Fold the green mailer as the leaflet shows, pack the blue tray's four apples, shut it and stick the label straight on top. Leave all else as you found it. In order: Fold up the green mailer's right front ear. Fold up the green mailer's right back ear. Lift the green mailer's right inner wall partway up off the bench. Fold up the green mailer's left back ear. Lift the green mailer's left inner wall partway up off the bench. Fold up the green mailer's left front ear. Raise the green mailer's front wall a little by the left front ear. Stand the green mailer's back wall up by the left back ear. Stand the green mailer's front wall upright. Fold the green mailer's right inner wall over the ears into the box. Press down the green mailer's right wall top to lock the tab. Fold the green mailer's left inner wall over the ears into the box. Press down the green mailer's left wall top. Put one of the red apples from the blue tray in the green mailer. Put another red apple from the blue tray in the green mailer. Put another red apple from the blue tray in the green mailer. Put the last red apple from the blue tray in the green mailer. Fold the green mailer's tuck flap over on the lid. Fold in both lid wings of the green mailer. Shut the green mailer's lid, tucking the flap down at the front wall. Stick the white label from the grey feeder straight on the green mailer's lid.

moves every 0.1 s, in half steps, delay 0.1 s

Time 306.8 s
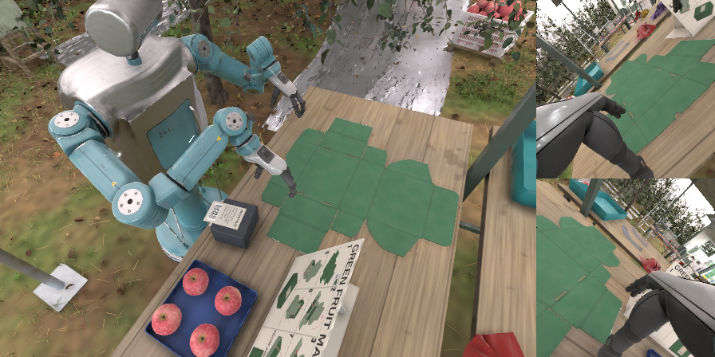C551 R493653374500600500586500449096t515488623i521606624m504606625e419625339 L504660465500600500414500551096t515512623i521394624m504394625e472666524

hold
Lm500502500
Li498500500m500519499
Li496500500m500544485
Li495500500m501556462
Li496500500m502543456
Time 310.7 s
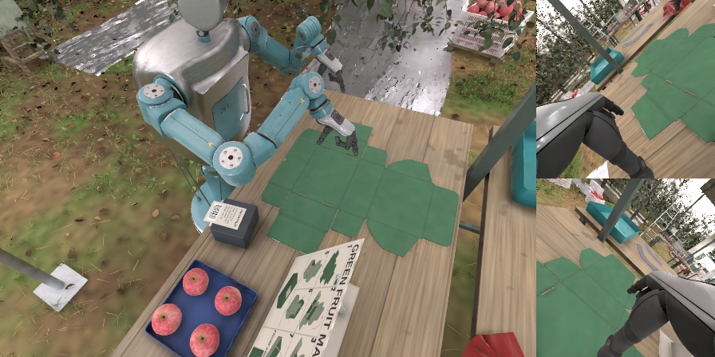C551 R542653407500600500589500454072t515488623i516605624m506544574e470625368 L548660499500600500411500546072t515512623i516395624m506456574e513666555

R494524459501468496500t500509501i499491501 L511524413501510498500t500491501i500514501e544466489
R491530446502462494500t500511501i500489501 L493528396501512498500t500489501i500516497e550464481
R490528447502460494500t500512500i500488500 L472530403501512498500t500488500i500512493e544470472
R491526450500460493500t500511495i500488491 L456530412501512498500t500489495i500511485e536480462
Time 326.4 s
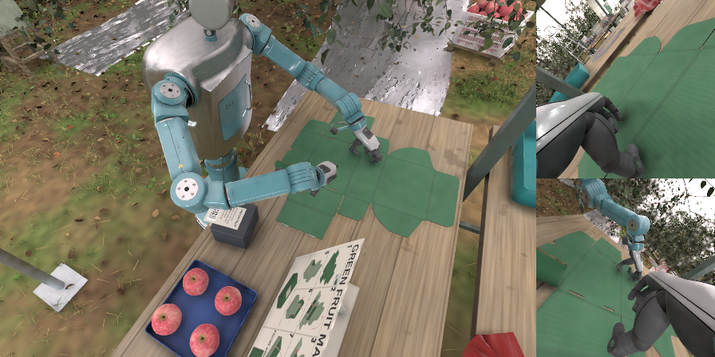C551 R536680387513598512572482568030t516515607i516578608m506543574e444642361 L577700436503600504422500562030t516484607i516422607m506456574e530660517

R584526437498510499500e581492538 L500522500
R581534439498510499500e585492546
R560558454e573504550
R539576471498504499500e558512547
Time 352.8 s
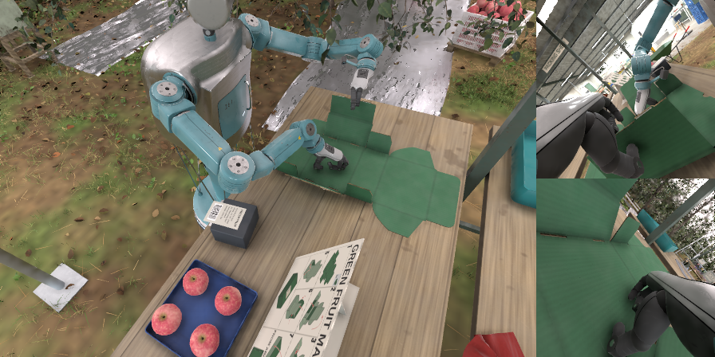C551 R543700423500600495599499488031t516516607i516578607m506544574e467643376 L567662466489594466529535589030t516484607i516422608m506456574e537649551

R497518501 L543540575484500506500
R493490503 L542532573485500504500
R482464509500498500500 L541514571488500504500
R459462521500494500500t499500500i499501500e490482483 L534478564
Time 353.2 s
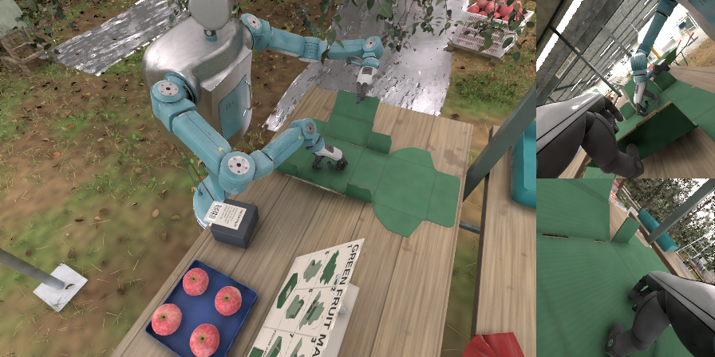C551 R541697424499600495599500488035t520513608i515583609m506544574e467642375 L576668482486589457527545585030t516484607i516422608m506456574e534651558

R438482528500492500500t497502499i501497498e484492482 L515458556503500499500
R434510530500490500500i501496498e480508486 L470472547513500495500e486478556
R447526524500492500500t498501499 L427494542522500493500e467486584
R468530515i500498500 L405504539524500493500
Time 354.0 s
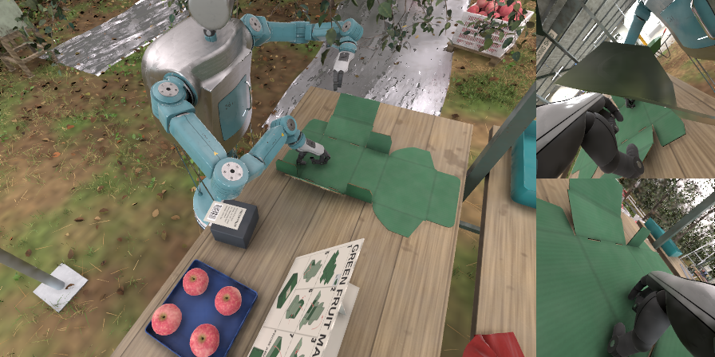C551 R527700431501600495600499495031t515516607i516578607m506544574e462645373 L551666500495598480530521593030t516484607i516422608m506456574e522642584

L459576460508502498500
L478588451
Rt502500501 L487590455
L495594468
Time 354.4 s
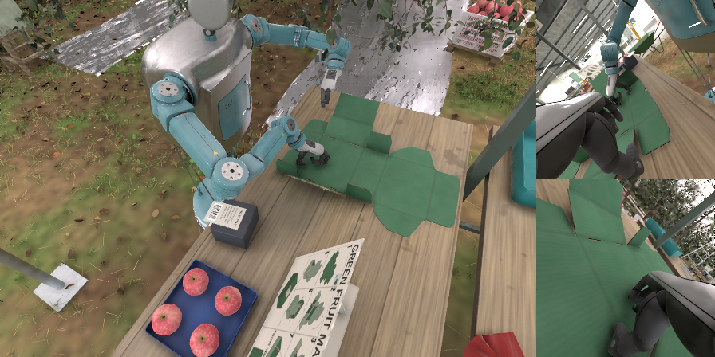C551 R527700431500600495600500495031t515516607i516578607m506544574e462645373 L544683491495599484531517594030t516484607i516422608m506456574e521650580

L500588483
Rt502499501 L502554494
Rt503499500
hold
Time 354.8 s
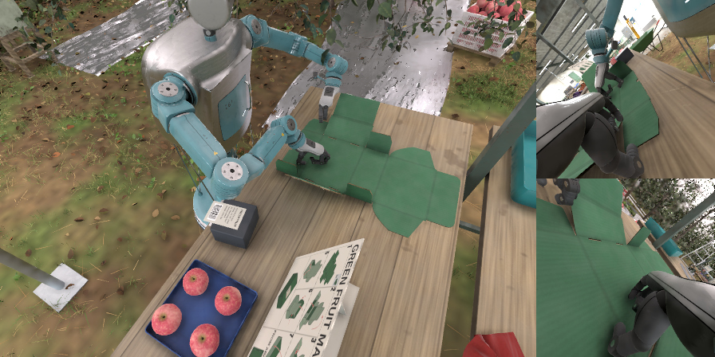C551 R527700431500600495600500495030t515516607i516579607m506544574e462645373 L544694489495599483531517594030t516484607i516422608m506456574e519655578

Ri500500501
hold
Rt503499501
L502506497e502496501
L498522492
Rt504499501i500500502 L498532489
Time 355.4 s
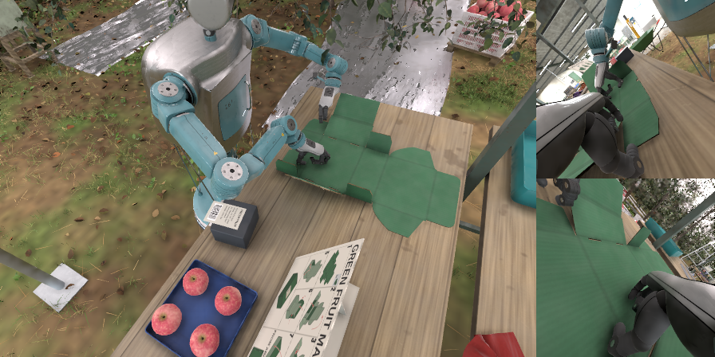C551 R527700431500600495600500495031t515516607i516579607m506544574e462645373 L544696489495599483531517594030t516484607i516422608m506456574e520655578

L498530489
L500518490
L495508487
L492504483
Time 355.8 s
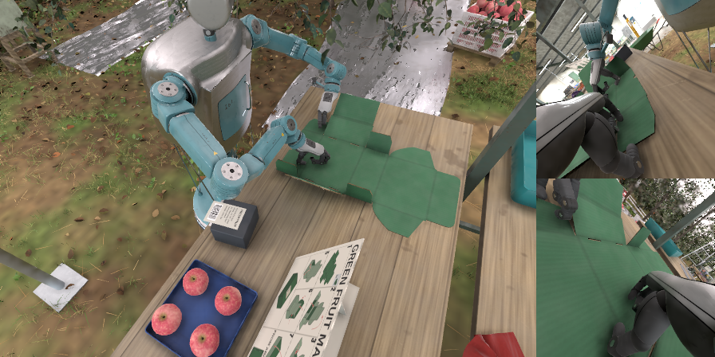C551 R527700431500600495600499495031t515515607i516578608m506544574e462645373 L543699487496599484530517594030t516485607i516422608m506456574e519657577

Rt504499500i499500501 L494504481
L492504480
L491504482
L491500484498500503500t500495499
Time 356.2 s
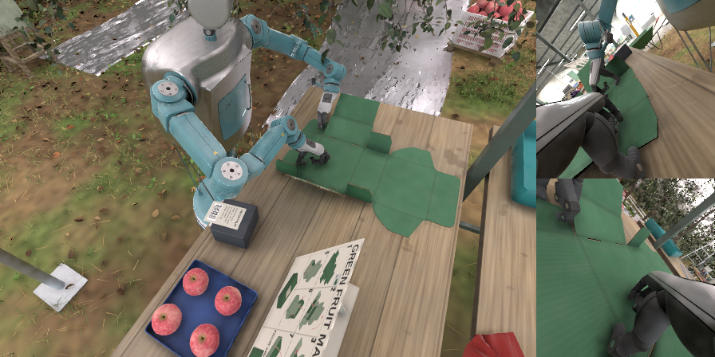C551 R527700431500600495600499495031t515515607i516578607m506544574e462645373 L542699486496599484531516594034t516488608i516422608m506456574e520658576

Rt505499500 L493494485
Ri499501501 L492484483t500493498
L492466480t500492497
L490456476t500491496
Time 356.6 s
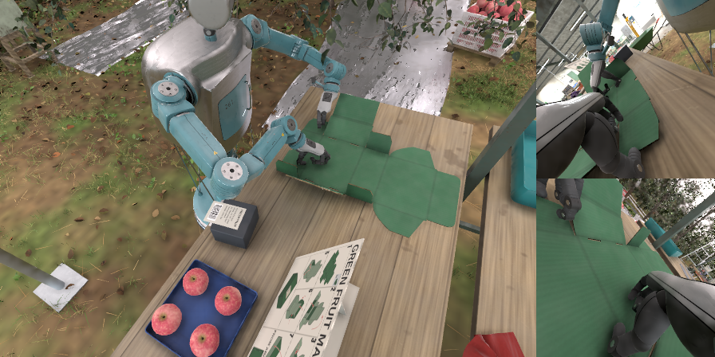C551 R528700430500600495600499495030t515516607i516578607m506544574e462645373 L542695484495599484531516594034t516489609i516422608m506456574e521657575

L488452472t500491495
R496528502t505498501i499502502 L484454467t499492495
L478456454
L470464441499500502500
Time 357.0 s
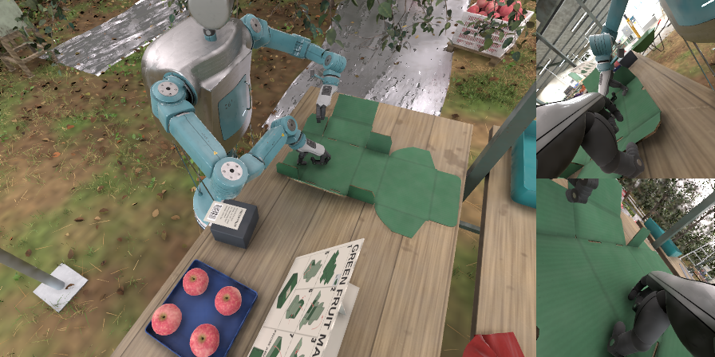C551 R528700430501600495600499495030t517516607i516578607m506544574e462645373 L539684479496599484530517594027t517481606i516422608m506456574e524655572

Rt504497501 L465478430
L463498426t499501500
L465518427t499504501
L469536435t499506502
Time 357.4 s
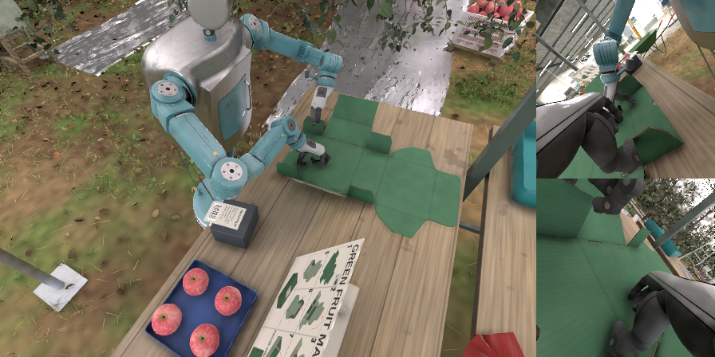C551 R528700430501600495600499495030t517516607i516578608m506544574e462645373 L531680465495599484530517594022t516476604i516422608m506456574e528659560

Ri499502501 L474556446t499509503
L477558453t500506501
Rt503496500i499503501 L483566464t500505501
L490564476
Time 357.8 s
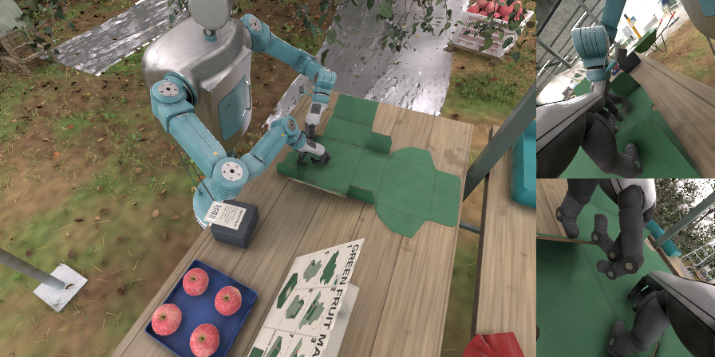C551 R528700430501600495600499495030t517516607i516578607m506544574e462645373 L527691456495599484530517594030t515484607i516422608m506456574e527664554

Rt503496501 L497540491
L503504499t501501500
L509468511
R497518501499498502500t502495501 L516436526
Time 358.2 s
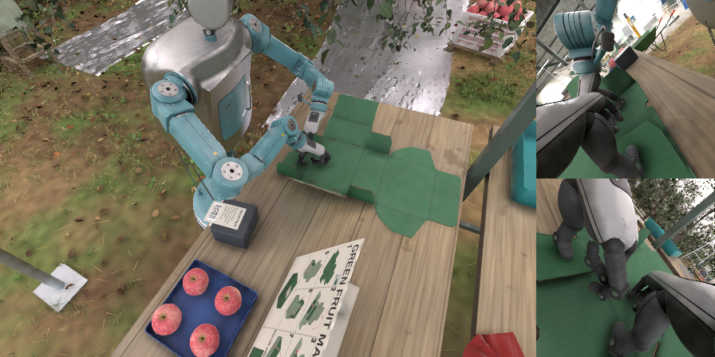C551 R528700430500600495600499495030t517516607i516578607m506544574e462645373 L526694455495599484530517594032t515486607i516422608m506456574e525666552

R504486501499492502500i499503502 L524428543t501500499
R513462502502484501500 L528432551
R529460503503476499500t500499500i500501500e507464493 L524430546t500499500
R534478504502468501500t498503500i500498499 L516432540502502497500t500496499i500503500
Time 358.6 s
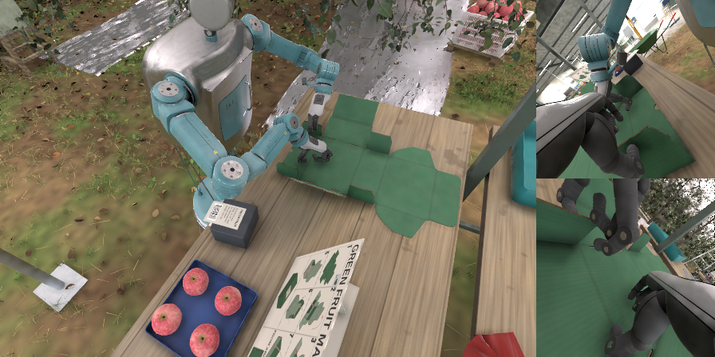C551 R531694431500600495600501505035t518512608i515581609m506544574e463641372 L531679464495598483530518594031t516485607i516422608m506456574e529659560

R538492504502466501500t498503499 L506458538505506489500t500496499i501503499
R539498503503464502500i500498499 L495484540507510478500t500499500i500501500
R540498505503464502500t499501499 L491496542508512474500t501496500i501504500
R540498505504464501500 L491502542508512474500t500496499i500504499m500500499
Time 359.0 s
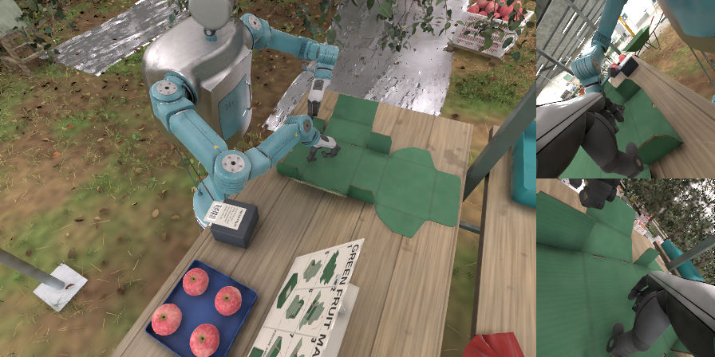C551 R539693432499600497595502531031t516515607i516578608m506544574e466637373 L531673473507599487537509592027t516482607i516424608m506456574e530653565

R538500504503466499500 L491518538507510478500t500499500i500501500m500500501
R539498503502466501500 L492528529506508485500t500497500i500504500
R538498504502464501500 L497520515504504491500m500500501
R535498505503468499500 L499508504502502497500t501497500
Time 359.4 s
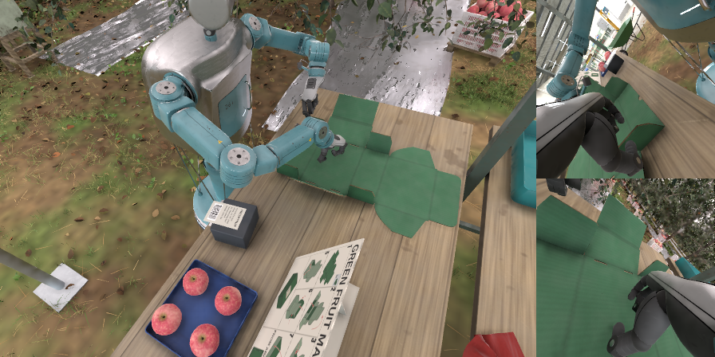C551 R547692433498600498584502554031t516515607i516578608m506544574e470635377 L530677479519598491543500590020t516478607i517429607m506456575e527651571

R521500502503482499500 Lt501497500
Lt501494498i501507498m500500498
Lt500501500i500500501m500500499
Lt500501500i500499500
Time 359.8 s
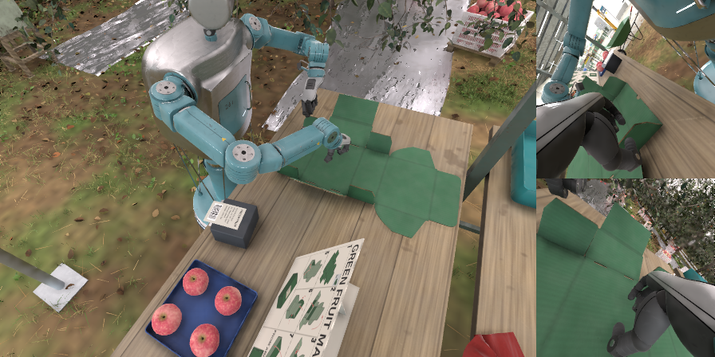C551 R549692433499600500580501560031t516515607i516578608m506544574e472635378 L530677479519598491543500590014t517474606i517433607m506456574e528651571

Lt500502501m500500501
Li500499500
hold
R497500501 L497500501
Re501492498
hold
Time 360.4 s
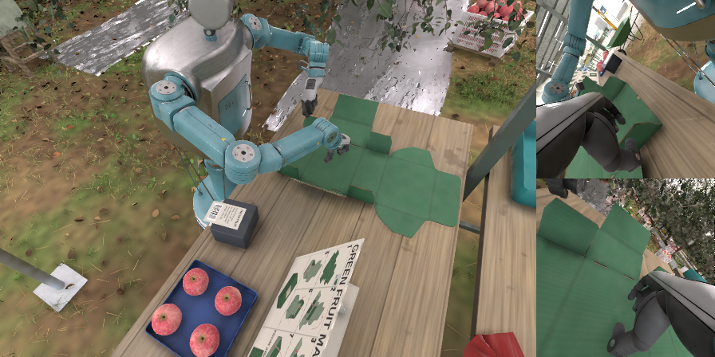C551 R549692433499600499580501560031t516515607i516578608m506544574e472635378 L530677479519598491543500590017t517476607i517431607m506456574e528651571

hold
hold
Ri500500501
Rt501498505i500504507m500500506
Rt502490513i501514515m499506525
